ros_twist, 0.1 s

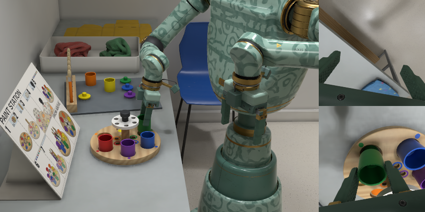R 411 -105 83, 17 -5 -98, 32 95 0, 47. L 410 370 272, 1 0 -100, 0 100 0, 110. Base. Camera 1136 1109 843, -49 -75 -45, -84 54 1

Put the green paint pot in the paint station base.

right_twist: {linear: {x: -0.005, y: 0.004, z: -0.045}, angular: {x: 0.00, y: 0.00, z: 0.00}}
right_gripper: {position: 0.041}
left_twist: {linear: {x: 0.000, y: 0.000, z: 0.000}, angular: {x: 0.00, y: 0.00, z: 0.00}}
left_gripper: {position: 0.110}
cmd_vel: {linear: {x: 0.000, y: 0.000}, angular: {z: 0.00}}
